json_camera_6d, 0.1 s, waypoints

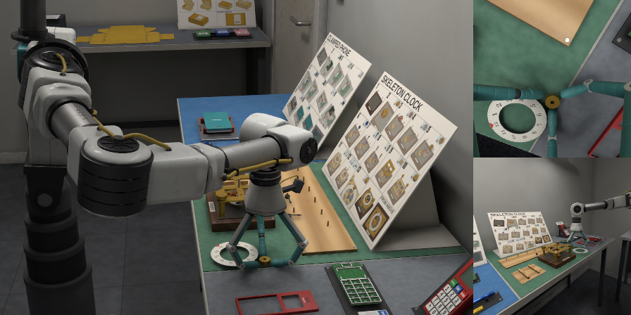R 56 230 1280, 1 92 38, 9 38 -92, 30, tips 0 -21 167, 19 11 168, -19 11 168. Camera 683, -1 -92 -38
{"arm": {"position": [0.056, 0.230, 1.280], "rotation": [0.996, -0.042, 0.076, 0.086, 0.381, -0.920], "gripper": 0.030, "thumb": [0.000, -0.021, 0.167], "index": [0.019, 0.011, 0.168], "middle": [-0.019, 0.011, 0.168]}}

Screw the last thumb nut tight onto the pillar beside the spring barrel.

{"arm": {"position": [0.056, 0.231, 1.280], "rotation": [0.997, -0.036, 0.072, 0.080, 0.382, -0.921], "gripper": 0.024, "thumb": [0.000, -0.016, 0.168], "index": [0.014, 0.008, 0.168], "middle": [-0.014, 0.008, 0.168]}}
